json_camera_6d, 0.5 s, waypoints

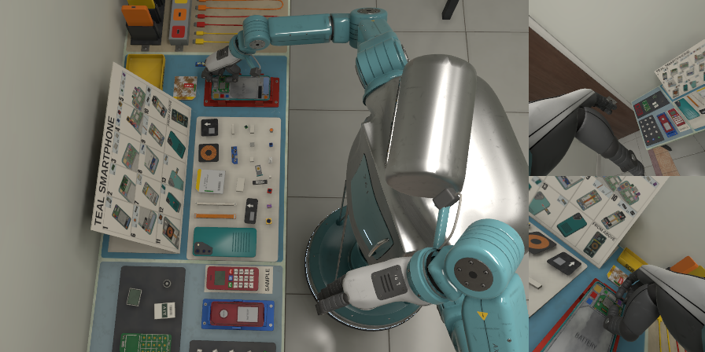R -119 -268 1607, 3 43 90, -100 -3 5, 7, tips 18 31 106, 18 63 108, 7 43 74. L 140 161 798, 4 31 95, 97 -24 4, 96, tips 15 12 123, 21 -106 124, 4 -106 125. Base. Camera 2296, -4 -32 -95
{"right": {"position": [-0.119, -0.268, 1.607], "rotation": [-0.049, 0.904, -0.424, -0.998, -0.030, 0.050], "gripper": 0.007, "thumb": [0.018, 0.031, 0.106], "index": [0.018, 0.063, 0.108], "middle": [0.007, 0.043, 0.074]}, "left": {"position": [0.140, 0.161, 0.798], "rotation": [-0.239, -0.919, 0.313, 0.970, -0.239, 0.041], "gripper": 0.096, "thumb": [0.015, 0.012, 0.123], "index": [0.021, -0.106, 0.124], "middle": [0.004, -0.106, 0.125]}, "base": [0.000, 0.000, 0.000]}

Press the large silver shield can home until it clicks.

{"right": {"position": [-0.119, -0.269, 1.607], "rotation": [-0.037, 0.904, -0.425, -0.999, -0.019, 0.047], "gripper": 0.000, "thumb": [0.018, 0.036, 0.106], "index": [0.018, 0.058, 0.108], "middle": [0.007, 0.043, 0.074]}, "left": {"position": [0.140, 0.161, 0.798], "rotation": [-0.239, -0.919, 0.313, 0.970, -0.239, 0.041], "gripper": 0.096, "thumb": [0.015, 0.012, 0.123], "index": [0.021, -0.106, 0.124], "middle": [0.004, -0.106, 0.125]}, "base": [0.000, 0.000, 0.000]}
